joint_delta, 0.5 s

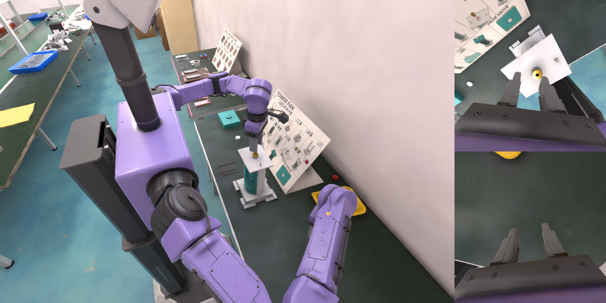R joints 52 67 119 111 40 108 -25, 458 -308 94, 0 0 -100, 52 -85 0, 43. L joints 83 23 110 114 39 138 -9, 374 14 263, -1 0 -100, -72 -69 1, 35. Torso joints 726. Base. Camera 113 -530 812, 19 70 -69, 94 -33 -7

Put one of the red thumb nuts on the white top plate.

R375700541606615333746500 L515705510501533485320500 T503 B500500500
